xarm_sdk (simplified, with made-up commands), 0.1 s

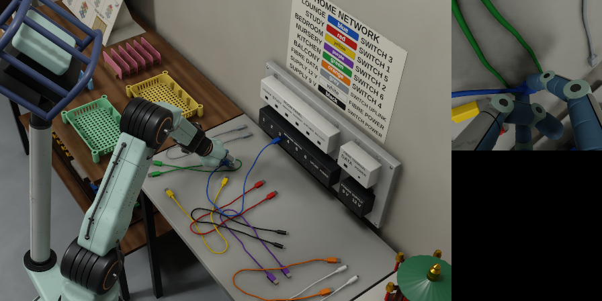R 533 251 24, 57 8 -82, 81 11 58, 20, tips 0 29 102, 12 1 143, -12 1 144. Base. Camera -269 -919 1465, 40 59 -70, 83 -56 1
arm.set_servo_cartesian([533.3, 251.4, 23.6, 144.8, 0.0, 97.9])
arm.set_gripper_position(118)
arm.move_thumb(0.0, 28.6, 101.8)
arm.move_index(12.4, 1.0, 143.3)
arm.move_middle(-12.5, 0.9, 143.7)
base.move(0.0, 0.0, 0.0)

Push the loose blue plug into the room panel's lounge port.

arm.set_servo_cartesian([534.8, 251.3, 66.2, 144.8, -0.1, 97.6])
arm.set_gripper_position(106)
arm.move_thumb(0.0, 28.5, 102.2)
arm.move_index(-10.3, -2.1, 130.0)
arm.move_middle(10.1, -3.8, 129.9)
base.move(0.1, 0.0, 0.0)
